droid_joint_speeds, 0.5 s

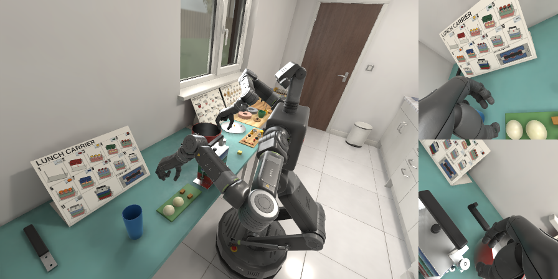R joints 118 12 -85 126 -102 93 -81, 324 54 274, 3 -4 -100, 97 26 1, 33, tips 15 23 124, 24 70 126, 6 71 126, -10 40 66, -22 39 59. L joints -42 78 59 123 64 -77 42, 380 480 193, 0 0 -100, -94 -34 0, 32, tips 14 -23 124, 24 -70 125, 6 -70 125, -10 -41 66, -22 -39 59. Torso joints 259. Base. Camera -12 969 764, 36 -78 -51, -88 -46 9

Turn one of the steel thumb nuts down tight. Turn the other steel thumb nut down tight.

[0.00, -0.03, -0.01, -0.03, 0.00, 0.00, 0.00, 0.66, 0.000, 0.000, 0.000, 0.000, 0.000, 0.000, 0.000, 0.000, 0.000, 0.000, 0.000, 0.000, 0.000, 0.000, 0.000, 0.00, -0.01, -0.01, -0.03, 0.01, 0.02, -0.03, 0.66, 0.000, 0.000, 0.000, 0.000, 0.000, 0.000, 0.000, 0.000, 0.000, 0.000, 0.000, 0.000, 0.000, 0.000, 0.000, 0.000, -0.023, -0.196, 0.511]
